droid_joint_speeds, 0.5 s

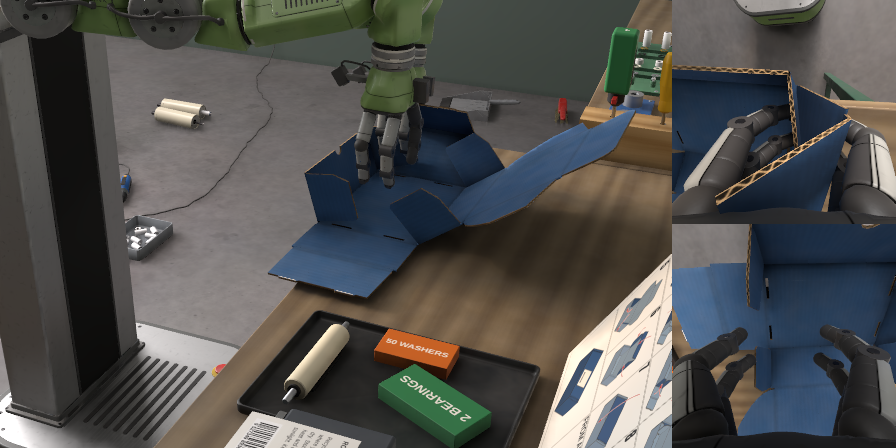R joints -17 3 71 29 47 -129 -24, 545 -59 863, 0 0 -100, 4 100 0, 80, tips 18 -48 146, 18 48 147, -18 44 147, -18 -44 147. L joints -1 -15 66 50 55 -125 -45, 494 138 794, 0 -20 -98, 4 98 -20, 17, tips 18 38 146, 18 5 142, -18 10 140, -18 36 148. Torso joints 676. Base. Camera 933 -1233 1409, -33 82 -46, 93 38 1

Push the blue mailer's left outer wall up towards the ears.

[-0.37, 0.68, -0.54, -0.30, -0.20, 0.31, 0.18, 0.43, 0.000, 0.003, 0.001, 0.000, -0.012, 0.001, 0.000, -0.002, 0.001, 0.000, 0.005, 0.000, 0.00, -0.01, 0.01, 0.01, 0.00, 0.00, 0.00, 1.00, 0.000, -0.002, -0.001, 0.000, 0.000, 0.000, 0.000, -0.002, 0.002, 0.000, 0.000, 0.000, 0.000, 0.000, 0.000, 0.000]
